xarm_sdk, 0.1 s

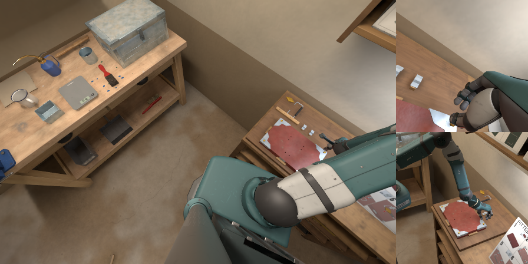R 477 -339 101, 4 -3 -100, 76 -65 5, 15, tips 15 32 125, 24 62 125, 6 63 125. Camera -9 195 907, 33 15 -93, 41 -91 0
arm.set_servo_cartesian([477.5, -338.5, 101.3, 177.3, -0.1, 49.2])
arm.set_gripper_position(137)
arm.move_thumb(15.0, 31.8, 124.6)
arm.move_index(23.7, 61.9, 125.4)
arm.move_middle(6.2, 62.5, 125.1)

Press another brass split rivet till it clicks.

arm.set_servo_cartesian([468.1, -359.4, 98.2, 176.8, 0.1, 47.2])
arm.move_thumb(14.9, 31.8, 124.6)
arm.move_index(23.6, 62.0, 125.4)
arm.move_middle(6.2, 62.6, 125.0)
